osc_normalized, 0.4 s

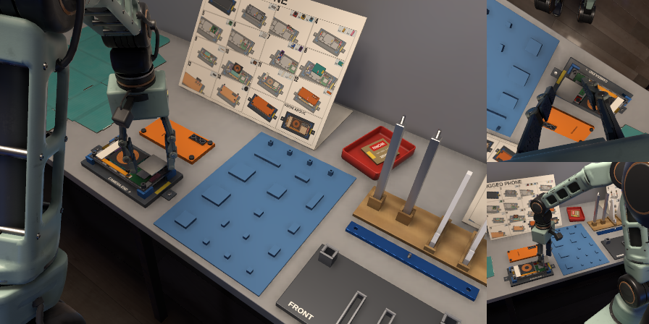R 444 95 80, 1 0 -100, -49 87 -1, 59. Base. Camera -87 -291 671, 68 25 -68, 36 -93 1

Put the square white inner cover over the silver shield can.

[-0.041, 0.143, -0.048, 0.015, -0.001, -0.001, 0.28, 0.000, 0.000, 0.000]
